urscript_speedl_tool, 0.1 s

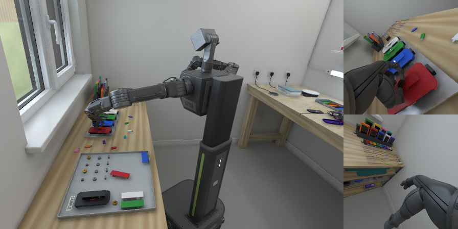R 147 442 1691, 1 100 0, -66 0 75, 81, tips 13 -11 103, 20 90 104, 5 89 105, -8 34 55, -18 33 50. L -429 680 1185, 0 100 0, 14 0 -99, 4, tips 6 -27 91, 24 -49 92, 5 -37 63, -8 -35 56, -18 -34 51. Base. Camera 1525, 3 42 91, 100 -8 0

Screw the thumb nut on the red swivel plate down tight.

speedl(in_tool([0.000, 0.000, 0.000, 0.00, 0.00, 0.00]), a=5) # right
rq_move(2) # right
set_thumb([0.000, 0.000, 0.000]) # right
set_index([0.000, 0.000, 0.000]) # right
set_middle([0.000, 0.000, 0.000]) # right
set_ring([0.000, 0.000, 0.000]) # right
set_little([0.000, 0.000, 0.000]) # right
speedl(in_tool([0.000, 0.000, 0.000, 0.00, 0.00, 0.00]), a=5) # left
rq_move(228) # left
set_thumb([0.000, 0.000, 0.000]) # left
set_index([0.000, 0.000, 0.000]) # left
set_middle([0.000, 0.000, 0.000]) # left
set_ring([0.000, 0.000, 0.000]) # left
set_little([0.000, 0.000, 0.000]) # left
set_base([0.000, 0.000, 0.00])
